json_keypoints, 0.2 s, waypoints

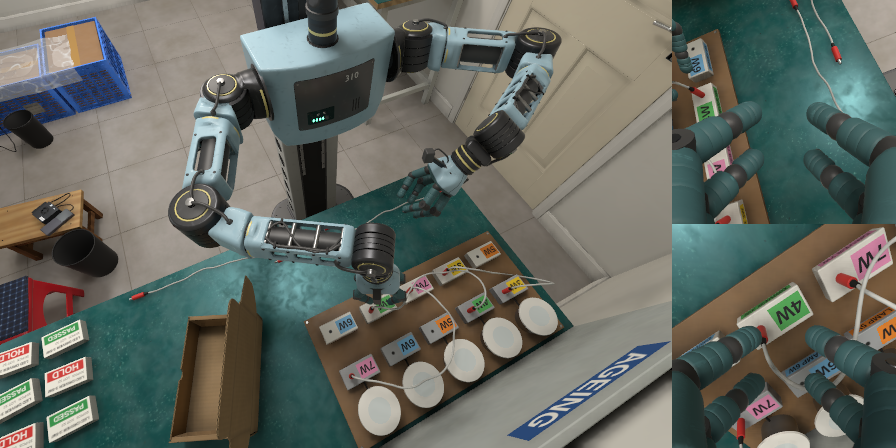R 542 -94 135, 12 15 -98, 50 85 19, 27, tips 19 -22 131, 19 22 131, -19 23 131, -19 -22 131. L 406 53 205, -6 -65 -76, -93 31 -19, 28, tips 19 22 131, 19 -22 131, -19 -22 131, -19 22 131. Base. Camera 665 -276 816, -41 22 -88, 44 90 2
{"right": {"points": [528.1, -111.6, 252.8, 530.2, -113.8, 130.5, 553.8, -73.8, 139.3], "thumb": [18.6, -21.9, 131.4], "index": [18.6, 21.6, 131.4], "middle": [-18.6, 22.6, 131.0], "ring": [-18.6, -21.8, 131.1]}, "left": {"points": [413.7, 130.4, 296.0, 383.7, 60.0, 200.5, 428.3, 45.0, 209.6], "thumb": [18.6, 22.1, 130.9], "index": [18.6, -22.1, 131.2], "middle": [-18.6, -22.1, 130.8], "ring": [-18.6, 22.2, 130.8]}, "base": [0.0, 0.0, 0.000]}

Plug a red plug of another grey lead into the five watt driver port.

{"right": {"points": [547.5, -110.5, 275.6, 536.5, -94.1, 154.9, 565.7, -58.6, 166.4], "thumb": [18.6, -21.7, 131.2], "index": [18.6, 21.5, 131.4], "middle": [-18.6, 22.7, 130.9], "ring": [-18.6, -21.8, 131.0]}, "left": {"points": [396.7, 74.3, 264.7, 366.0, -8.1, 179.7, 411.9, -19.4, 187.5], "index": [18.6, -22.4, 131.0], "ring": [-18.6, 22.2, 130.9]}, "base": [-0.1, -0.1, 0.000]}
